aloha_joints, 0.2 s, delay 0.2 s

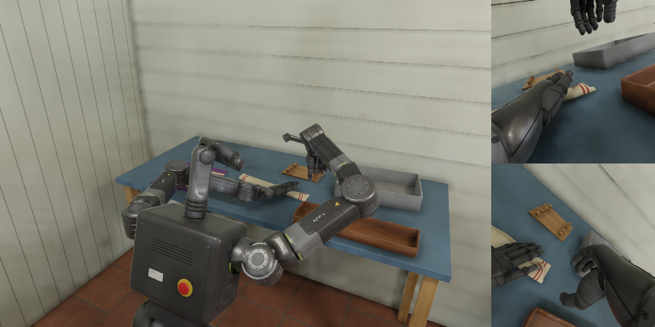R joints -35 141 79 88 90 -78 48, 634 -193 974, 0 -1 -100, 100 1 0, 57, tips 15 11 124, 21 83 125, 4 83 125, -12 83 122, -28 85 109. L joints 111 20 -96 105 24 -53 107, 619 -106 818, 32 -52 -79, -89 13 -44, 30, tips 55 -104 74, 27 -143 97, 4 -153 102, -18 -145 97, -39 -123 85. Torso joints 89. Base. Camera -545 -520 1570, 80 43 -42, 47 -88 0
[1.942, 0.358, -1.675, 1.828, 0.413, -0.920, 1.866, 0.31, 0.055, -0.104, 0.074, 0.027, -0.143, 0.097, 0.004, -0.153, 0.102, -0.018, -0.145, 0.097, -0.039, -0.123, 0.085, -0.609, 2.453, 1.372, 1.533, 1.565, -1.356, 0.832, 0.59, 0.015, 0.011, 0.124, 0.021, 0.083, 0.125, 0.004, 0.083, 0.125, -0.012, 0.083, 0.122, -0.028, 0.085, 0.109, 0.089, 0.000, 0.000, 0.000]

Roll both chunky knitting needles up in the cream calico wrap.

[1.945, 0.325, -1.677, 1.690, 0.456, -0.823, 1.815, 0.31, 0.055, -0.103, 0.074, 0.027, -0.143, 0.097, 0.004, -0.153, 0.102, -0.018, -0.145, 0.097, -0.041, -0.121, 0.086, -0.607, 2.454, 1.373, 1.532, 1.566, -1.357, 0.831, 0.59, 0.015, 0.011, 0.124, 0.021, 0.083, 0.125, 0.004, 0.083, 0.125, -0.012, 0.083, 0.122, -0.027, 0.084, 0.109, 0.089, 0.000, 0.000, 0.000]
